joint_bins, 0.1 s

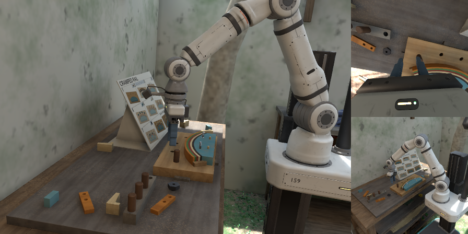R joints 64 24 108 0 48 3, 280 -446 147, 0 0 -100, -92 -40 0, 36. Torso joints 469. Base. Camera 1165 -223 457, -94 -23 -25, -26 96 7

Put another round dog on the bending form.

121 135 115 128 134 129 82 128 128 128 128
